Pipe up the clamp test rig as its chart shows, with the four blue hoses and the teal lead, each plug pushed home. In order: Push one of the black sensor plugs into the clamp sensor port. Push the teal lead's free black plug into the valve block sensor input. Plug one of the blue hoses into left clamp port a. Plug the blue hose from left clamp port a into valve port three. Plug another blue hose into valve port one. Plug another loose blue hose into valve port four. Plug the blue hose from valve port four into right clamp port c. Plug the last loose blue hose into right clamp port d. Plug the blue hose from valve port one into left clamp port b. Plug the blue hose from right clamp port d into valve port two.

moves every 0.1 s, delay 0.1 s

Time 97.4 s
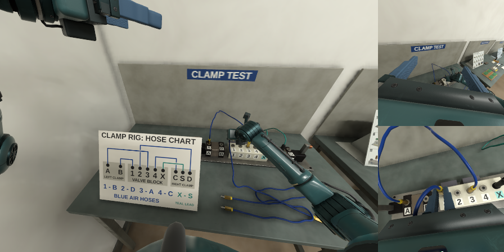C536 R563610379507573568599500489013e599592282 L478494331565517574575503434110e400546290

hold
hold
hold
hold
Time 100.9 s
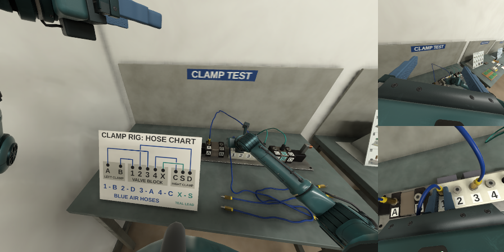C536 R564621379507571570599500489013e600595277 L478493331565517574575503434110e400546290

R500496500498500500500
hold
hold
R500498500500500500511
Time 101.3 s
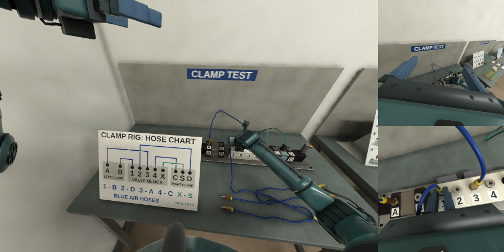C536 R564621379507573568599500490013e600594279 L478493331565517574575503434110e400545290

R500500500
R500501499
R500503498
R500499496
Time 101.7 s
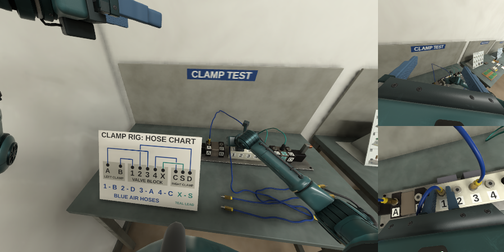C536 R564621379507573568599500490024e600594279 L478493331565517574575503434110e400546290

R500495493
R499487488
R499480483
R501473480500499498500
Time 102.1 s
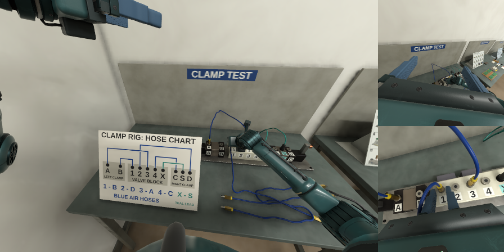C536 R564617375507573568599500490024e601594278 L478493331565517574575503434110e400546290

R506470479500498495500
R517474478498495488500
R528482478496492481500
R540491478493489474500
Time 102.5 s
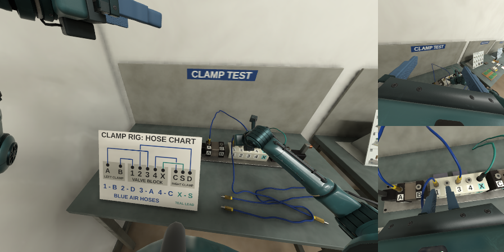C536 R569606366512573568599488495024e608590275 L478493331565517574575503433110e400546290

R549497476490487470500
R552500476487487468500
R552500475484487469500
R553500475482486470500
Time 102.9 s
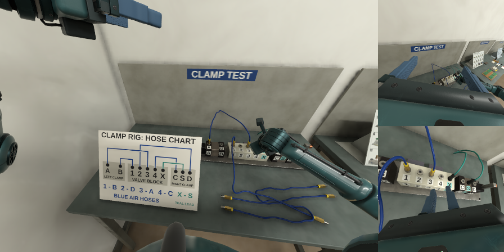C536 R588605356532572561584448517024e620579269 L478493331565517574575503433110e400546290

R553500475479486472500
R551500475477487474500
R551500475475487475500
R549504475473487477500
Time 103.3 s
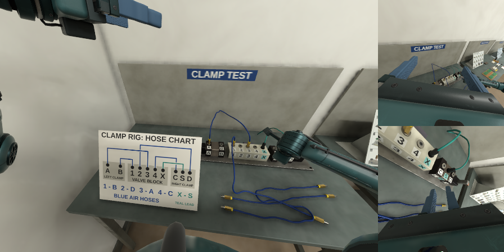C536 R610604346550572548552431550024e629565263 L478493331565517574575503433110e400546290

R546508476472487480500
R541517477470487483500
R537527479468486484500
R532535481467487487500
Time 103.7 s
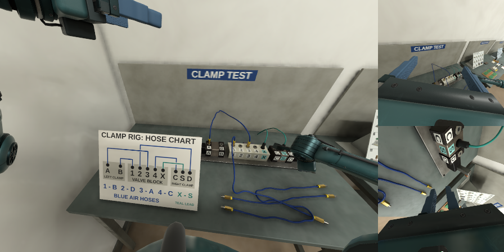C536 R628610336563572529520448583024e633557258 L478493331565517574575503434110e400546290

R529539483467487490500
R526539484468488493500
R522534487472489495500
R513521492483494497500
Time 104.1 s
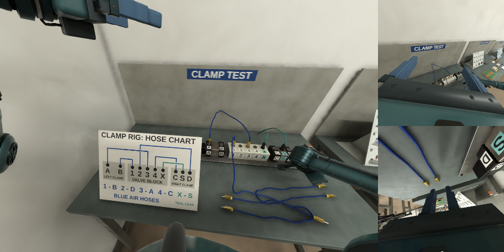C536 R641626329570571508499490600024e631562260 L478493331565517574575503434110e400546290

R504507497494498499500
hold
hold
R505502501501500500506
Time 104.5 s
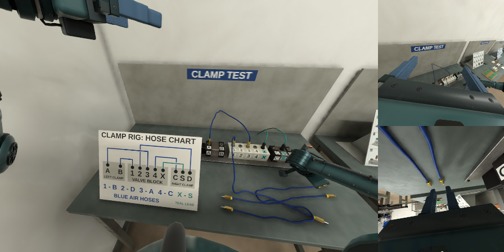C536 R643629328571571503495501600024e630564261 L478493331565517574575503434110e400546290

R511506501
R519510501500500500500
R524513501
R526515501
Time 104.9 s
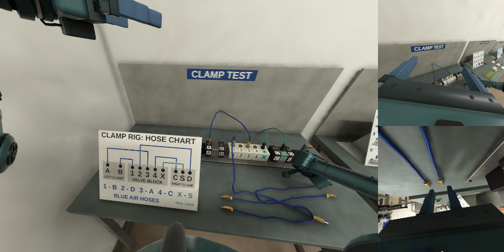C536 R648632329571571504495500600030e630564261 L478493331565517574575503434110e400546290

R522515501500499500500
R513514501
R506513500
R502512500
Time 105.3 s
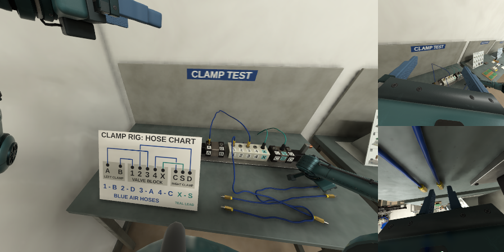C536 R656639329571571504494500600030e630566261 L478493331565517574575503434110e400546290

R500511500
R499507500
hold
hold
hold
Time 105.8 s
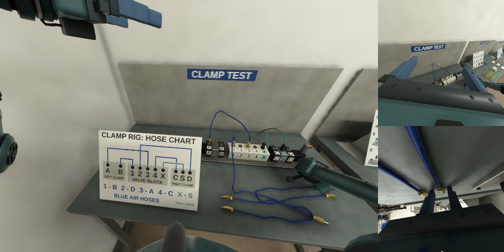C536 R656641329571570504494500600030e629568261 L478493331565517574575503434110e400546290

R500502500499500501470
R500501500
R500500500
R500500498
hold
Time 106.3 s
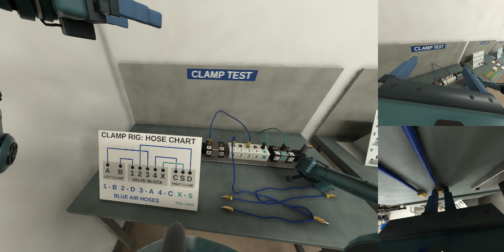C536 R656641329571571504494500600014e629568261 L478493331565517574575503434110e400546290

R500500500500500500500
hold
hold
R500494500
R500487500
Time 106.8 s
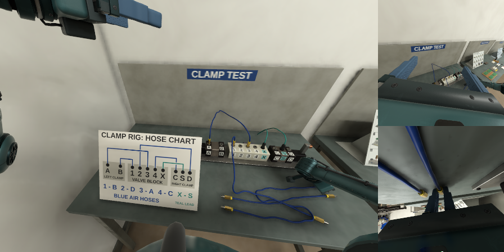C536 R656641329571571504494500600013e629568261 L478493331565517574575503434110e400546290

R498478501502501500500
R495472502505502501500
R487468505511504502500
R478470507517506503500
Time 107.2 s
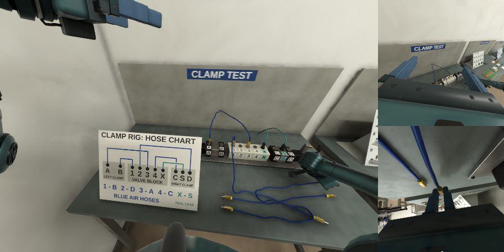C536 R655631330570571506496495600013e631563259 L478493331565517574575503434110e400546290

R468475510525510505500
R462480513530512508500
R457482515532513511500
R456482515532514513500
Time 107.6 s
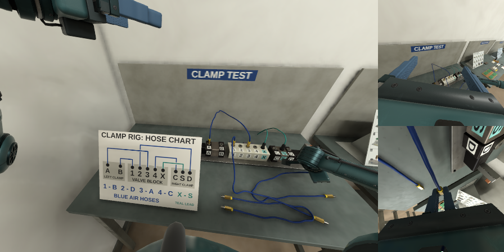C536 R641621334566572523512460591013e633558256 L478493331565517574575503434110e400546290

R456483514531514516500
R455483514530514519500e501496500
R456483514527513521500
R456483515526514523500
